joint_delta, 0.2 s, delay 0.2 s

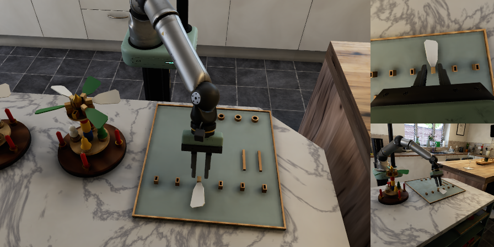R joints -15 56 19 63 -41 42 49, 754 282 931, 48 0 -88, 1 -100 0, 25. Torso joints 521. Base. Camera 1302 287 1699, -69 -6 -72, -9 100 0

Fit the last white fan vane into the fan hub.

R495514487504495482515500 B500500500
